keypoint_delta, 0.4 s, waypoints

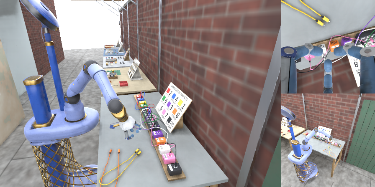R -48 604 840, 35 89 30, 38 -43 82, 25, tips 0 -21 133, 18 11 133, -18 10 133. Base. Camera 1618, -1 38 92, 100 2 0

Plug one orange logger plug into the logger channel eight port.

R467547470427492557447498532t500500500i500500500m500500500 B500500500
